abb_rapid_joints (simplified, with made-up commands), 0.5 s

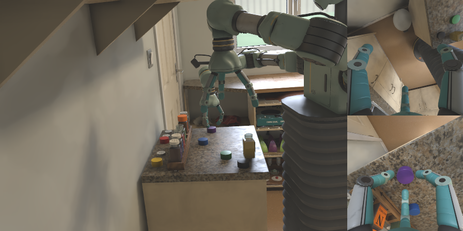R joints 88 69 -97 103 -123 98 69, 446 -418 46, 0 0 -100, -42 91 0, 54, tips 0 -35 147, 30 17 147, -30 17 147. L joints 121 40 -96 93 -111 128 -81, 483 223 317, 0 0 -100, 0 -100 0, 142, tips 0 82 147, 71 -41 147, -71 -41 147. Torso joints 371. Base. Camera 660 1161 568, -2 -96 -28, -99 5 -10
T_ROB_R: MoveAbsJ [88.3,69.1,-96.9,103.4,-123.0,98.4,69.4], v10, fine, tool0;
T_ROB_R: g_MoveTo 53.5;
T_ROB_R: Set_thumb [0.0,-35.4,147.0];
T_ROB_R: Set_index [29.9,17.0,146.7];
T_ROB_R: Set_middle [-29.8,17.4,146.7];
T_ROB_L: MoveAbsJ [120.6,39.8,-96.2,93.0,-111.3,127.8,-81.0], v10, fine, tool0;
T_ROB_L: g_MoveTo 142.1;
T_ROB_L: Set_thumb [0.0,82.0,146.6];
T_ROB_L: Set_index [71.1,-41.0,146.5];
T_ROB_L: Set_middle [-71.1,-41.0,146.5];
Set_torso [370.6];
Set_base [0.0,0.0,0.0];

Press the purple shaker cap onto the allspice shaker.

T_ROB_R: MoveAbsJ [84.5,68.9,-96.8,102.5,-123.0,94.0,71.1], v60, fine, tool0;
T_ROB_R: g_MoveTo 51.0;
T_ROB_R: Set_thumb [0.0,-33.4,147.0];
T_ROB_R: Set_index [29.8,17.0,146.7];
T_ROB_R: Set_middle [-29.5,16.8,146.8];
Set_base [-0.2,-0.1,0.0];
